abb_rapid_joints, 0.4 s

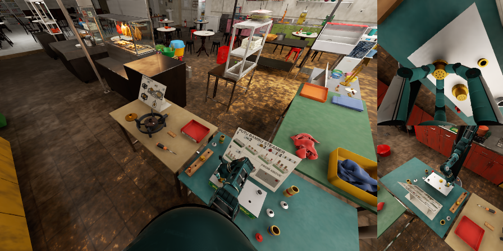R joints 37 29 52 37 -99 66, 450 -199 123, 0 2 -100, -23 -97 -2, 25, tips 0 -21 152, 18 10 151, -18 10 152. Torso joints 835. Base. Camera 110 5 971, 69 4 -72, 6 -100 0
MoveAbsJ [37.5,28.8,52.3,37.0,-99.0,65.9], vmax, fine, tool0;
g_MoveTo 25.1;
Set_thumb [0.0,-21.4,151.8];
Set_index [17.6,10.2,151.4];
Set_middle [-17.9,10.3,151.6];
Set_torso [835.2];
Set_base [0.0,0.0,0.0];

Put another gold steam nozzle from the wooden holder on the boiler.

MoveAbsJ [38.1,18.8,70.0,39.9,-84.4,94.8], vmax, fine, tool0;
g_MoveTo 10.6;
Set_thumb [0.0,-6.5,144.8];
Set_index [2.8,-0.7,142.7];
Set_middle [-2.9,-2.7,141.6];
Set_base [-0.2,0.0,0.0];
